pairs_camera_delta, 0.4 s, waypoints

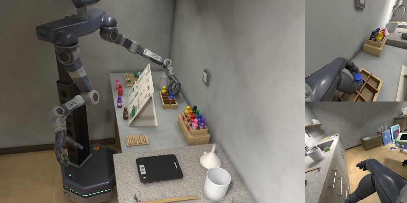R -382 262 1270, 68 71 16, -33 49 -81, 96, tips 15 -12 123, 21 106 124, 4 106 125, -13 107 122, -28 104 102. L 148 -60 1932, -29 96 -2, -90 -27 36, 16, tips 15 -30 124, 24 -62 125, 6 -62 125, -10 -43 56, -22 -41 51. Base. Camera 1067, 6 -84 -54

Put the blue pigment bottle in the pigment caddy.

R: position x=+0 y=+0 z=+0 rotation rx=-0.1 ry=+0.0 rz=+0.1 thumb thumb_x=+0 thumb_y=+0 thumb_z=+0 | L: position x=+0 y=+0 z=+0 rotation rx=+0.1 ry=+0.0 rz=+0.0 grip=+11 thumb thumb_x=+0 thumb_y=+7 thumb_z=+0 index index_x=+0 index_y=-7 index_z=+0 middle middle_x=+0 middle_y=-7 middle_z=+0 ring ring_x=+0 ring_y=+0 ring_z=+1 little little_x=+0 little_y=+0 little_z=+2 | base forward=+0 left=+0 turn_left=+0.0
